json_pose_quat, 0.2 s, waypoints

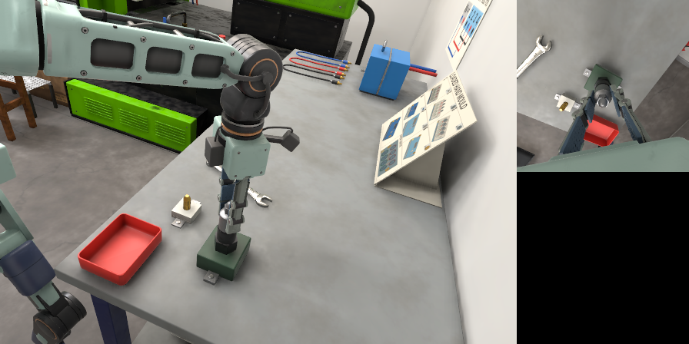R 542 301 978, -1 0 -100, 81 -59 0, 34. Camera 758 -82 1413, -33 73 -60, 85 51 14
{"arm": {"position": [0.542, 0.301, 0.978], "rotation": [0.000, 0.891, 0.453, -0.004], "gripper": 0.034}}

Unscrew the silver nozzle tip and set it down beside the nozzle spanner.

{"arm": {"position": [0.541, 0.303, 1.027], "rotation": [0.000, 0.893, 0.449, 0.001], "gripper": 0.000}}
